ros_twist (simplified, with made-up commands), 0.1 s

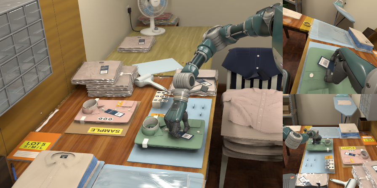R 440 -14 41, -16 16 -98, 55 83 4, 18, tips 16 23 106, 17 68 108, 6 44 68, -10 41 60, -21 40 54. Base. Camera 464 1166 796, 9 -90 -43, -100 -7 -7

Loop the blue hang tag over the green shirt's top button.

twist: {linear: {x: 0.000, y: 0.000, z: 0.000}, angular: {x: 0.00, y: 0.00, z: 0.00}}
gripper: {position: 0.020}
thumb: {thumb_x: 0.000, thumb_y: -0.015, thumb_z: 0.000}
index: {index_x: 0.000, index_y: 0.015, index_z: 0.000}
middle: {middle_x: 0.000, middle_y: 0.000, middle_z: 0.000}
ring: {ring_x: 0.000, ring_y: 0.000, ring_z: 0.000}
little: {little_x: 0.000, little_y: 0.000, little_z: 0.000}
cmd_vel: {linear: {x: 0.000, y: 0.000}, angular: {z: 0.00}}
